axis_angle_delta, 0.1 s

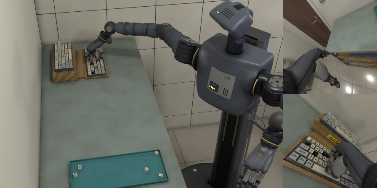R 130 -828 37, 0 0 -100, 78 -62 0, 6, tips 18 32 106, 18 62 108, 6 43 72, -10 40 63, -21 39 58. L 460 350 223, 0 0 -100, -100 0 0, 96, tips 15 12 123, 21 -106 124, 4 -106 125, -13 -107 122, -28 -104 102. Base. Camera 1396 694 1284, -59 -54 -61, -68 74 1

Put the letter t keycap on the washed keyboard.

right position: 2.0 3.6 1.3; rotation: 0.00 0.00 1.00 3.0; gripper: 0.8; thumb: 0.0 -0.2 0.0; index: 0.0 0.2 -0.1; middle: 0.0 0.0 0.1; ring: 0.0 0.0 0.2; little: 0.0 0.0 0.1
left position: 0.0 0.0 0.0
base: 0.0 0.0 0.0
